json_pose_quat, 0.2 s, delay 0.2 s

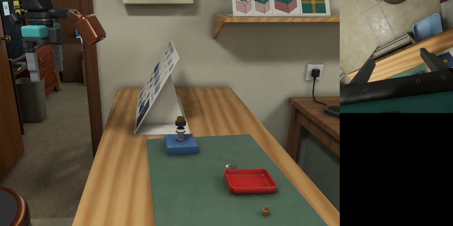R 583 -103 258, 0 0 -100, 0 100 0, 110. Base. Camera 1037 -868 450, -15 92 -35, 99 16 0
{"arm": {"position": [0.583, -0.103, 0.258], "rotation": [0.000, 0.000, 1.000, 0.000], "gripper": 0.110}, "base": [0.000, 0.000, 0.000]}

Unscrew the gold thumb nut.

{"arm": {"position": [0.585, -0.104, 0.257], "rotation": [-0.002, 0.000, 1.000, 0.000]}, "base": [0.095, 0.000, -0.004]}
